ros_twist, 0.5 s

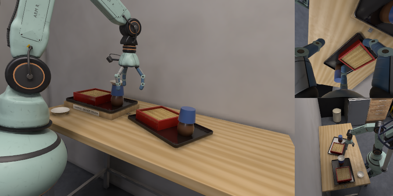R 334 -113 195, 1 -1 -100, 100 -2 1, 106, tips 0 -61 146, 53 31 146, -52 30 146. Base. Camera -282 -651 355, 80 55 -25, 58 -81 8

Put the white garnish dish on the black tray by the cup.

twist: {linear: {x: -0.086, y: 0.217, z: -0.060}, angular: {x: 0.00, y: -0.01, z: 0.02}}
gripper: {position: 0.106}
thumb: {thumb_x: 0.000, thumb_y: 0.000, thumb_z: 0.000}
index: {index_x: 0.000, index_y: 0.000, index_z: 0.000}
middle: {middle_x: 0.000, middle_y: 0.000, middle_z: 0.000}
cmd_vel: {linear: {x: 0.000, y: 0.000}, angular: {z: 0.000}}
